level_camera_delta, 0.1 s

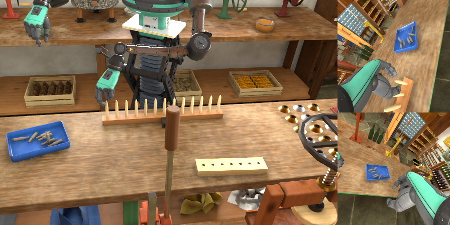R -480 584 1246, 0 100 0, -22 0 -98, 19, tips 15 23 125, 15 70 125, 6 44 74, -10 41 66, -21 39 59. L -220 790 1148, 5 100 3, 50 -5 87, 31, tips 15 -24 124, 23 -69 125, 6 -69 125, -10 -40 66, -22 -39 60. Base. Camera 913, 3 59 81, 100 -6 0

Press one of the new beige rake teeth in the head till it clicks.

R500500500500500500499t500500500i500500500m500499500r500501500l500500500 L501468501494496504499t500499500i500500500m500501500r500500500l500500500 B500500500
